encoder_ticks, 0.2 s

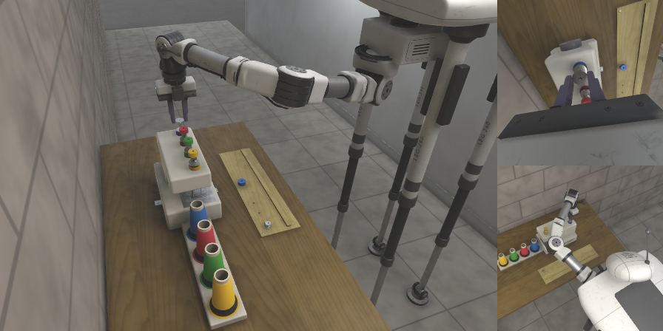R joints -25 104 86 77 77 96 37, 814 -147 239, 0 0 -100, -100 0 0, 27. Torso joints 584. Base. Camera 949 869 775, -27 -77 -58, -94 33 0
1760,3230,3031,2925,2928,3143,2471,27,584,0,0,2048

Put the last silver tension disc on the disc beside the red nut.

1758,3225,3034,2930,2931,3138,2469,0,584,0,0,2048
